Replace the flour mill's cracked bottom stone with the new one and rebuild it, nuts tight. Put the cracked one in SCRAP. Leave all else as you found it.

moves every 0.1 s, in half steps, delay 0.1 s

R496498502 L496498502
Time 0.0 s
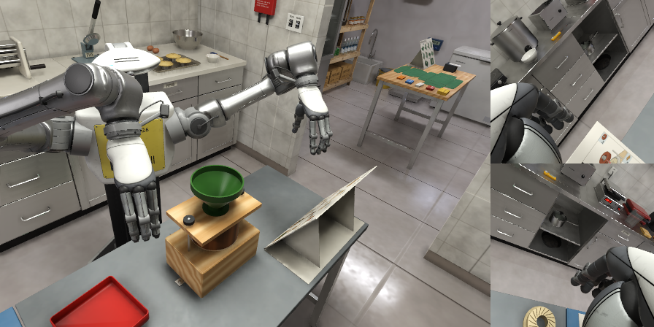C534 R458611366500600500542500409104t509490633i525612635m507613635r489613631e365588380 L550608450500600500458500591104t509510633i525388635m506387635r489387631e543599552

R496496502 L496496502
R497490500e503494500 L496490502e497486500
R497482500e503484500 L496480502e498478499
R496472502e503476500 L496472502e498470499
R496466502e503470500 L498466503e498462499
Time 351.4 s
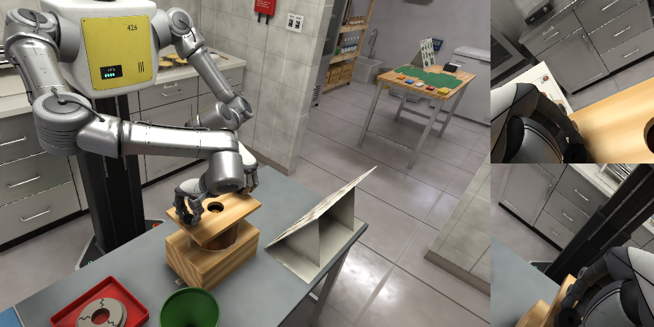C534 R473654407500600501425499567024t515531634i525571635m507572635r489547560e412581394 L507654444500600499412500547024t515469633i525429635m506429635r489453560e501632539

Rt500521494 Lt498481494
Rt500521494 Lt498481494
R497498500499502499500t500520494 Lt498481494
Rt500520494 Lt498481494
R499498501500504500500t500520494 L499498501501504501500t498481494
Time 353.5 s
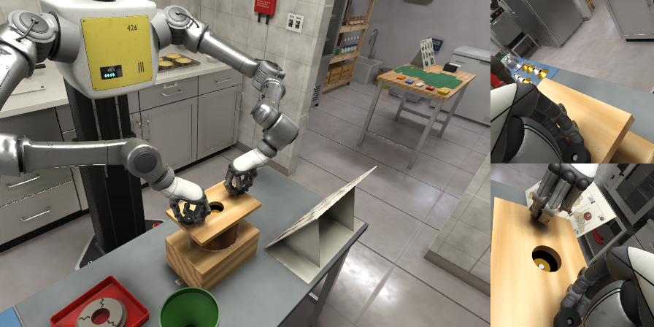C534 R473654407499600501600501506024t515531634i525571635m507571635r489547560e364590379 L508654444500600499596500529024t515469634i526429635m506429634r489453560e526593537

R498498504497620497500t500521493 L497498500501620499500t497481494m500508498
R500500503499624499500t500521494 L497498500503624497500t497481494e456466377
R498498504497614500500t500521494 L497498500503612497500t497481494e462446393
R498498504496570501500t500521494 L497498500504568499500t497481494
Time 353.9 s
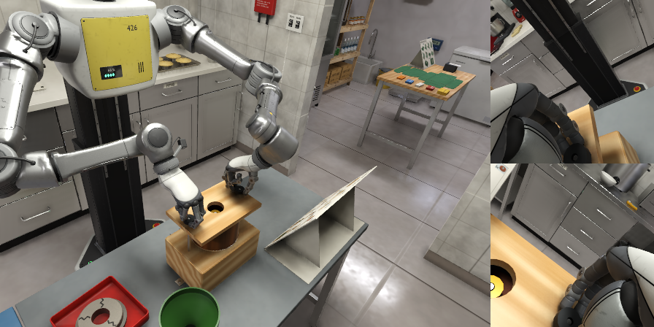C534 R473654407501600502569501428024t515531634i526570635m507571635r489547560e371611389 L508654443499600498584500446024t515470634i526429635m506430635r489453560e520589514

R498498504496526501500t500521493 L497498500503526497500t497481494
Rt500521493 Lt496481494
Rt500521493 Lt496481494
Rt500514496i499493498m500492497 Lt497487496i499507498m500505498
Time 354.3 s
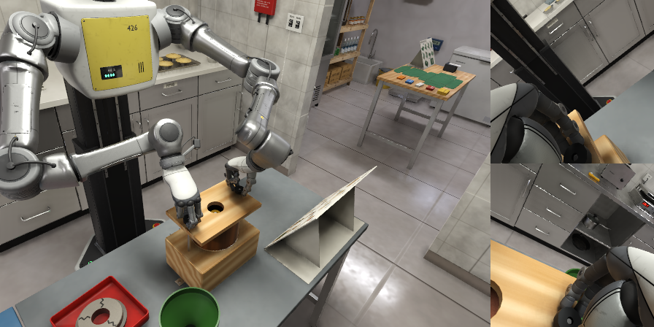C534 R473654407501600500553499415024t515531634i526571635m507572635r489547560e378617394 L507654443500600500572500430024t515469634i526429635m506430635r489453560e517584506

Rt500504499i500498499m500497499 Lt499496499i500502499m500502499
R499498501501498501500t500499500i500501500m500501500 L499498501500496500500t500501500i500499500m500499500
R499498501501492501500 L499498501500492500500
R499498501500480500500t500499500i500501500 L499498501500480500500t500501500i500499500m500499500e501498501
R499498501500454500500m500501500 L499498501500454500500
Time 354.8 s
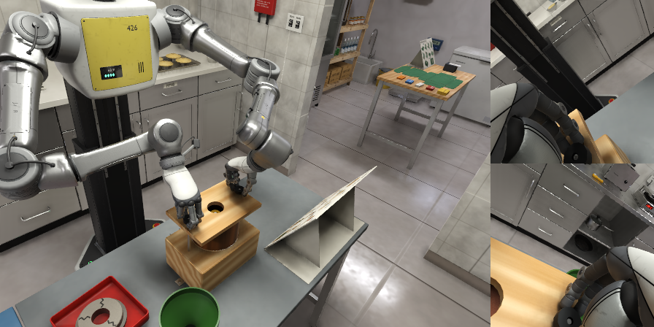C534 R473654407500600500557500418028t515529634i526572635m507573635r489547560e378616394 L507654443499600500575500433027t515471634i526427635m506428635r489453560e517584507

R499500501500426500500t500497500i500503500m500503500e446452457 L500498503499426499500t500502500i500498500m500498500
R496500501501402499500 L498500504500402500500
R496498501501386499500t500497500m500501500 L500498506500386500500i499499500e541508599
R497496500501380499500i499501500r500498505 L500498506499380501500t500501500m500498500r500502504
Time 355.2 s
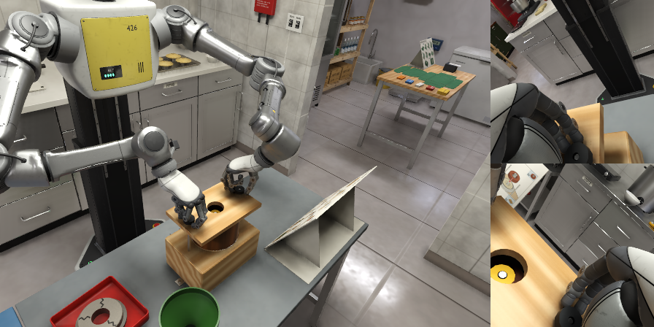C534 R473654407499600499592501462033t515526634i526575635m507576635r489547560e368607386 L507654443501600501599499485031t515473634i526425635m507426635r489453560e522585517

R499494499503382497500 L501498507496382501500r500501505
R500494497504394499500r500499506 L501498507496394501500r500501506
R500494497504406499500r500499506 L500498506496404501500t500501500r500501505e516494581
R500494497503412500500r500499505 L498500504497410500500i500499500r500502505
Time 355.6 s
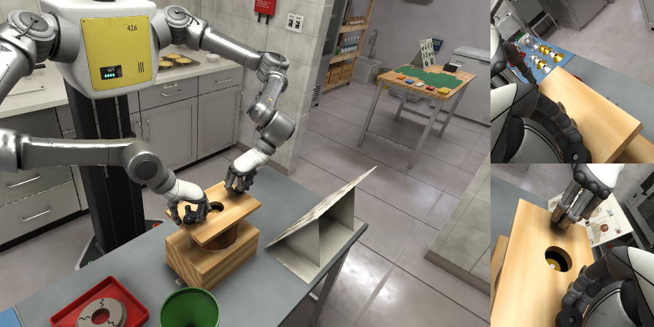C534 R473654407499600499591501541034t514525634i526576635m507576635r489545566e366585377 L508654444501600501579499561032t515473634i525425635m507424635r489455566e529585540

R501494499501412499500r500499504 L494498503497410500500e498528562
R500494503503408500500 L491498503496408501500r500501502
R501494504503400500500 L494498503496402501500r500500501e470592542
R501496504501390501500 L496498501497394500500r500500501
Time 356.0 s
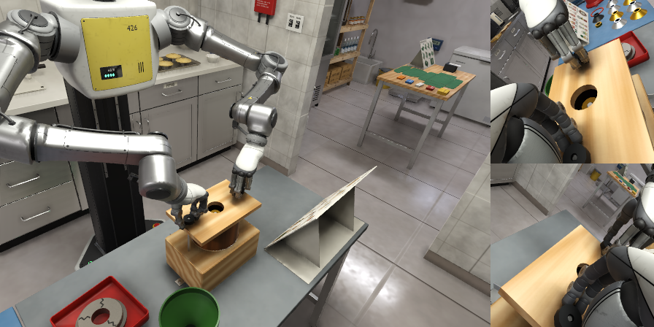C534 R473654406501600499548501588034t514525634i526576635m507576635r489544571e378577378 L507654444500600501525499597033t515474634i525424635m507424635r489457570e529590553

R501498504500384503500 L496500501497386497500
R501498504500382503500 L496498498497380497500
R500496506500380503500e620500560 L496498498500378497500
R498496504498380504500 L496498498500380497500
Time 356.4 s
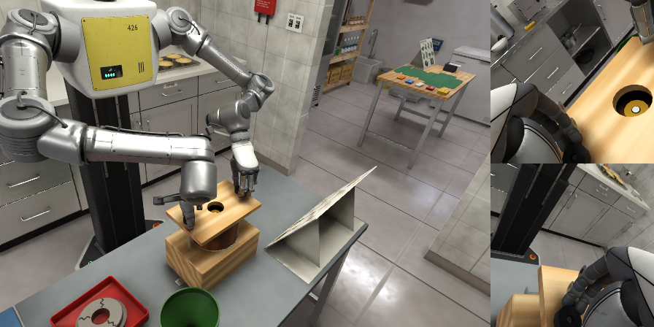C534 R474654407502600501467500594034t514525634i526576635m507576635r489544571e398581385 L507654444498600500445499584034t515474634i525424635m507424635r489456571e520611553

R500496503498414504500 L494498500502414496500
R498498504497460503500 L494496500502460496500e479516457
hold
R497498503
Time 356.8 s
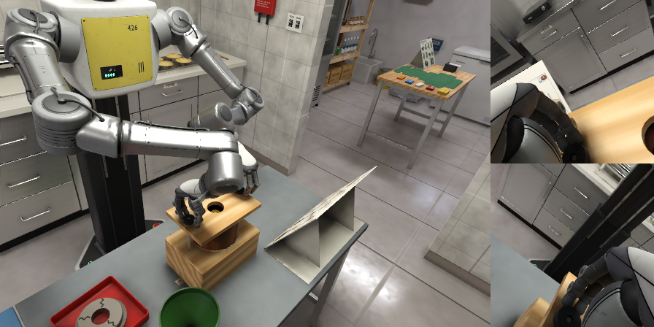C534 R474654407501600501426500567034t514525634i526576635m507576635r489544571e412580393 L507654444499600499412499547034t515474634i525424635m507424635r489456571e510622540

hold
hold
Rt500503500i500498500m500498500 Lt500499500i500501500m500502500
R496498501500502500500t501505500i500495500m500495500 Lt500497500i500504500m500505500
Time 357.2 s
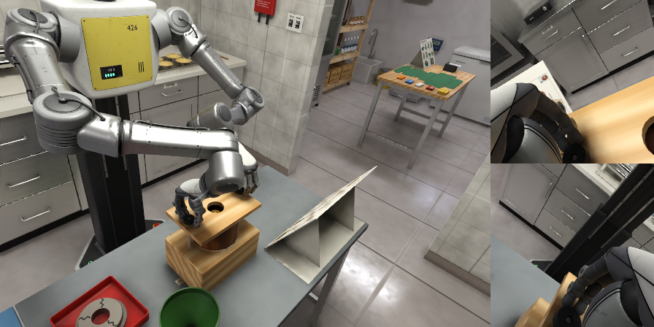C534 R474654407500600500426500567034t514525634i526576635m507576635r489544571e412580394 L507654444500600500412500547033t515474634i525424635m507424635r489456571e510622539

Rt501505500i500495500 L499498501500502500500
R499498501500502500500t501505500i500499500m500495500 L499498501500504500500t500497500i500503500m500505500
R499498501500506500500t500501500i500499500m500499500 L497498503500506500500t500497501i500499501m500499500
R499498501500512500500t501508498i499494499m500496498r500500499 L497498503500512500500i500499500
